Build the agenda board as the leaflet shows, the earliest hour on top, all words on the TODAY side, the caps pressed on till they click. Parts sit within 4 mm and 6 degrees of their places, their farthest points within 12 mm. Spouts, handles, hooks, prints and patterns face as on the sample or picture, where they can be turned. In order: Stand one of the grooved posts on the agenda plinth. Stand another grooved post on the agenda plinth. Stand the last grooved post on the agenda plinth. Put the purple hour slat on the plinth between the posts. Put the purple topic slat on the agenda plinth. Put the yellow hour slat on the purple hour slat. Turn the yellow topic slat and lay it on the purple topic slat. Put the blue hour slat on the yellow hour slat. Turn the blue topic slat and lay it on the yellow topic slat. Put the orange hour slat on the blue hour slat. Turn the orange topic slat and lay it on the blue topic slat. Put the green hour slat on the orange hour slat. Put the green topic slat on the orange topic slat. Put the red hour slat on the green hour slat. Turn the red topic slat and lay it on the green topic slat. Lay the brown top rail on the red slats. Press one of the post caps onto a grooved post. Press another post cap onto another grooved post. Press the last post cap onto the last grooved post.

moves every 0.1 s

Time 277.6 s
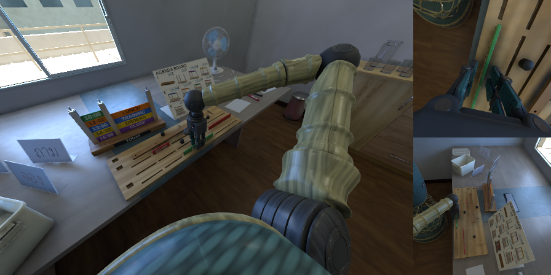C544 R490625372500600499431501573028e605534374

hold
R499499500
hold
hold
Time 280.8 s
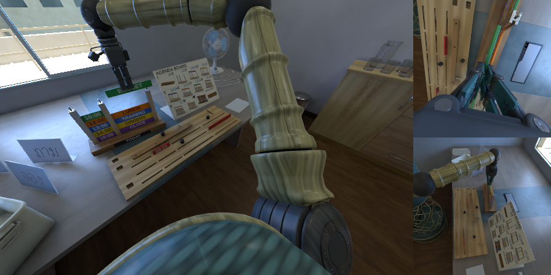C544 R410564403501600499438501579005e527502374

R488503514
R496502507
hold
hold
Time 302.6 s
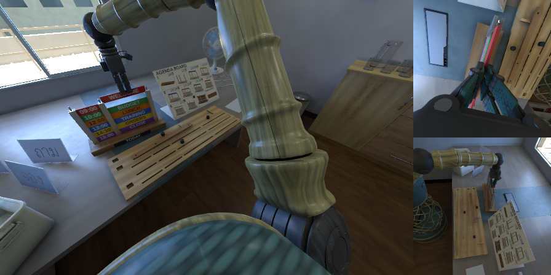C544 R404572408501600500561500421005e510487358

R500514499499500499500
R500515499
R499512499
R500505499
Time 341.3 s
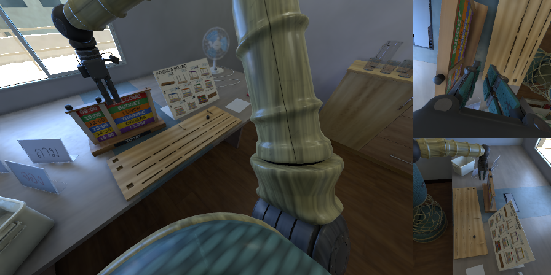C544 R405567379501600500562500421018e517475347

R544519523e535504513
R543518524e534505513
R543519525e533506512
R543519524e532507511
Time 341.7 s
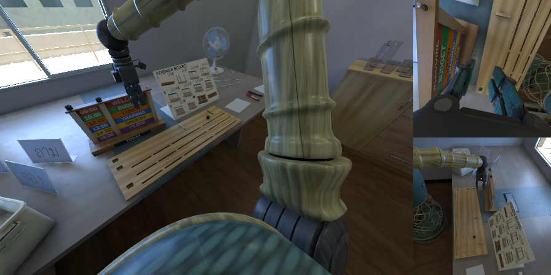C544 R424576389500600499562500421039e533477353

R543519524e532508510
R543518524e532509510
R542518523e532509509
R542518524e531510509
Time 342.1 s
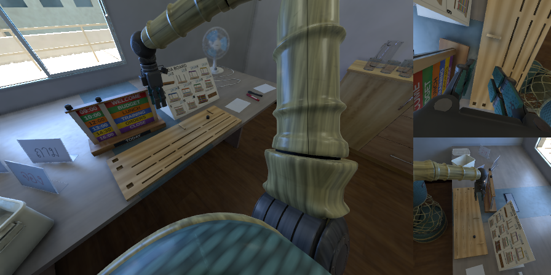C544 R443584400500600499562499421039e548481357

R543519524e531511508
R543518524e531512507
R543518523e531512507
R542518523e529513506
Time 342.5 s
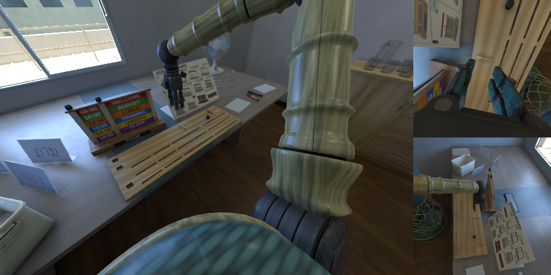C544 R462592410500600499562499421039e562486361

R542519524e529514505
R542518524e529515505
R543518523e528514505
R543518523e527515504
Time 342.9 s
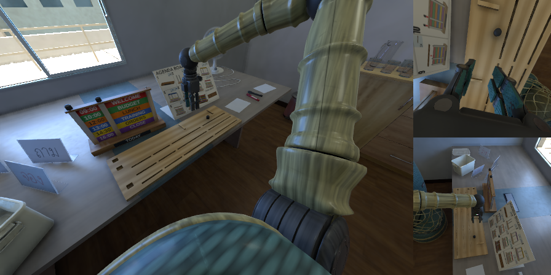C544 R483602422500600499562499422039e575493363

R542519523e526516503
R541520523e525517503
R536522520e521517504
R529524516e515516505
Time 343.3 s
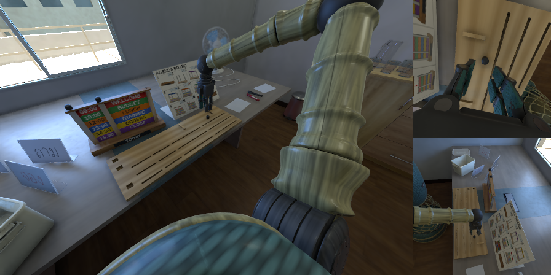C544 R501611432500600499562499422039e586501365

R517522509e507511505
R507517503e500506505
R501508500e498502503
Re499500501
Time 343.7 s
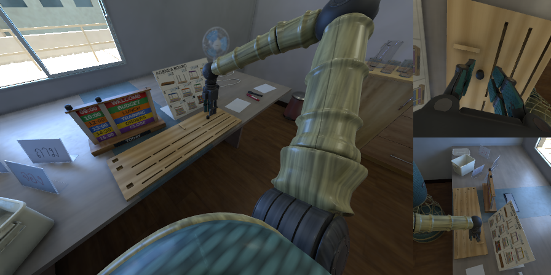C544 R506618435500600499562499421039e588505367

R499499499
hold
hold
hold
R499503499
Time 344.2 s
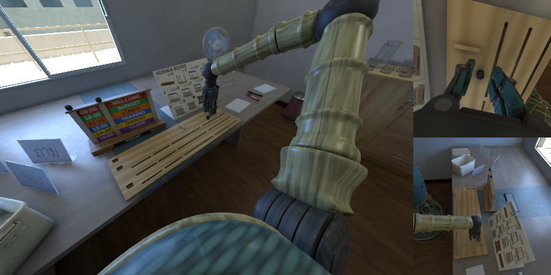C544 R506618435500600499562499421039e588505367

R499508499
R499513500
R500516500
R500514500e498507505
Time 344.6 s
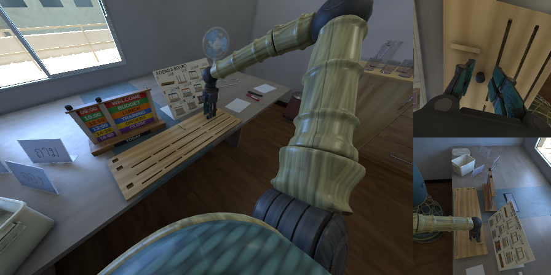C544 R505624435500600499562499421039e586506369

R500509499e500506503
R500504499e500502501
R499501499e500501501
hold
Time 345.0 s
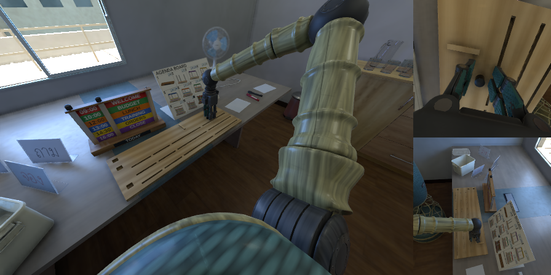C544 R505626435500600499562499421039e586507370

hold
R500500500500500500460
hold
hold
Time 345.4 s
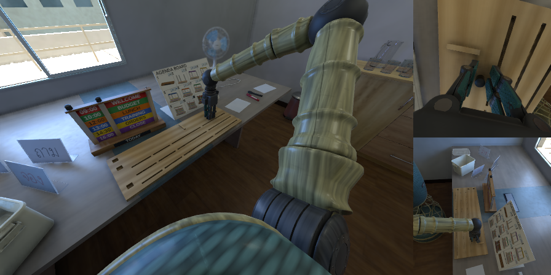C544 R505626435500600499562499421020e586508370

hold
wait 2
R500498499
R500491499
R499483499
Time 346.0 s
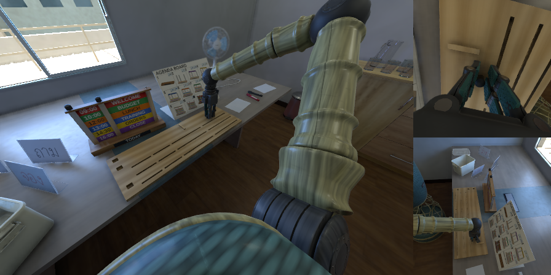C544 R506625434500600499562499421020e586507369

R493470498e501489492
R486460496e498485490
R475458492e488481491
R465461488e480480494
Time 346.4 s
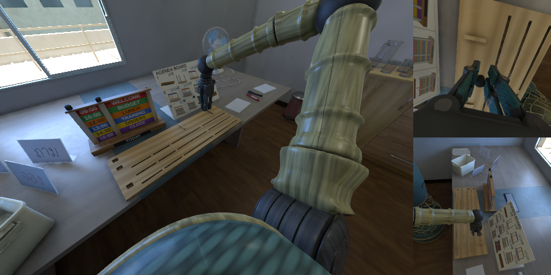C544 R499610433500600500562500421020e584501365

R460464487e475481495
R459466487e473482495
R458467486e473484495
R457466486e473484495
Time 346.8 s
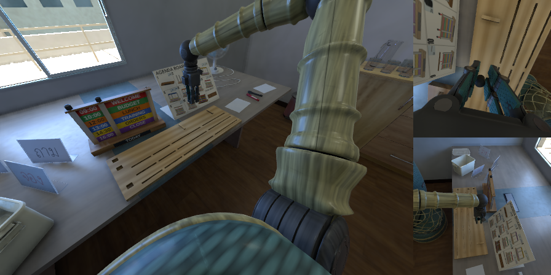C544 R482594427501600500562499421020e573492363

R458466486e472485495
R459467487e472485494
R458467487e471486494
R457466487e470487493
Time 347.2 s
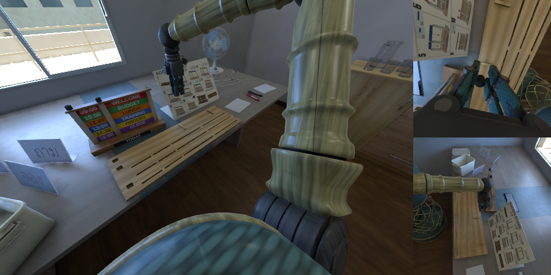C544 R461578421501600499562499421020e560486360

R458466487e469488493
R458467489e468490493
R456470497e464495497
R456477508e460501502
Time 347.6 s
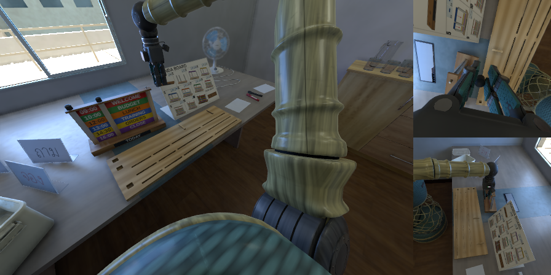C544 R444565418501600499562499421020e545481358

R461488522e460509508
R470499529e464515512
R482508523e477514511
R492512512e490509507
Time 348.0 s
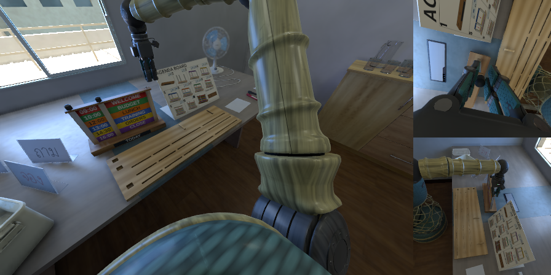C544 R431565428501600499562498421020e530486362

R499508503e498504503
Re501501501
R500500500
hold
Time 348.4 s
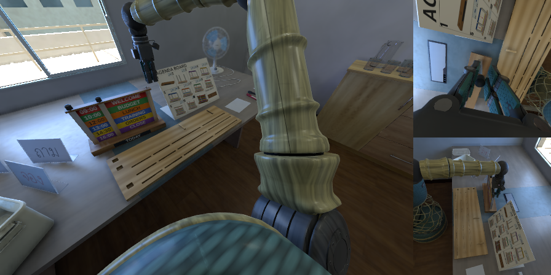C544 R430566428500600499562499421020e529487363

R500500500
hold
hold
R501500500
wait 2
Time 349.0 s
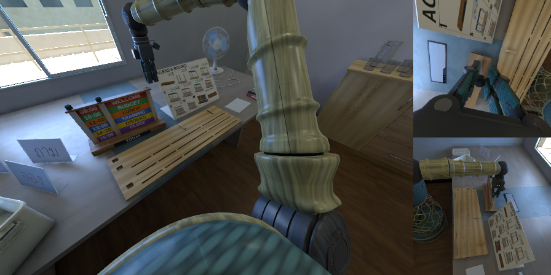C544 R431566428500600499562499421020e529487363

hold
R495500496
R490500492
R488502490
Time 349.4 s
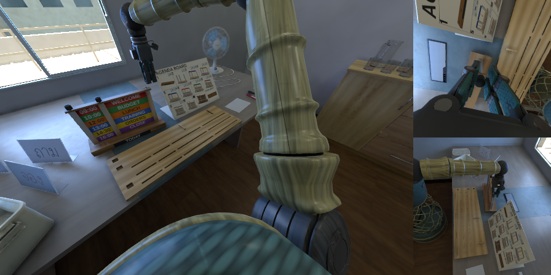C544 R429566427500600499562499421020e527487362

R489504492
R494506495
R498507498
R500507500
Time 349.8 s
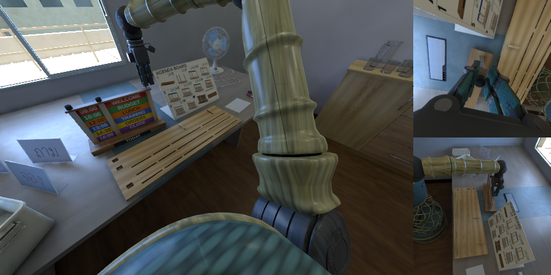C544 R426569425501600499562499421020e525487362

R500507500
hold
hold
hold
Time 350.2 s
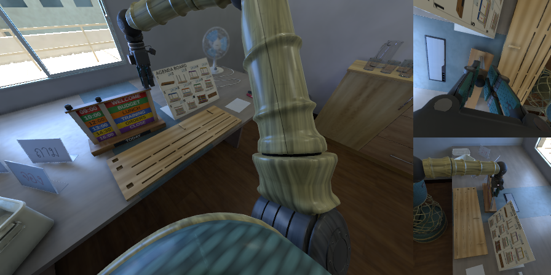C544 R426570425500600499562499421020e525487362

R500504500e501503503
R500508500e501504504
R499510500e500503503
R499511500e499503503
